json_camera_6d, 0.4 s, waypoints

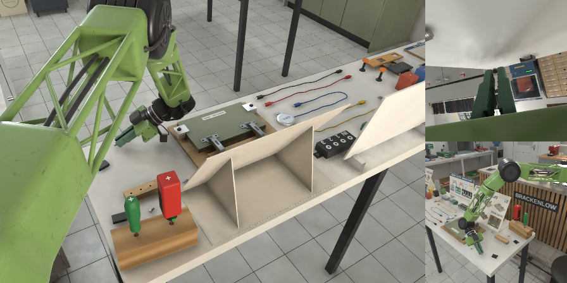R -303 8 1121, -81 57 16, 31 64 -71, 8. Base. Camera 776, 3 -75 -66
{"arm": {"position": [-0.303, 0.008, 1.121], "rotation": [0.501, 0.523, 0.690, 0.310, 0.636, -0.707], "gripper": 0.008}, "base": [0.000, 0.000, 0.000]}

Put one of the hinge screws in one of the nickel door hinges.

{"arm": {"position": [-0.170, -0.040, 1.127], "rotation": [0.602, 0.387, 0.698, 0.355, 0.654, -0.669], "gripper": 0.000}, "base": [0.000, 0.000, 0.000]}
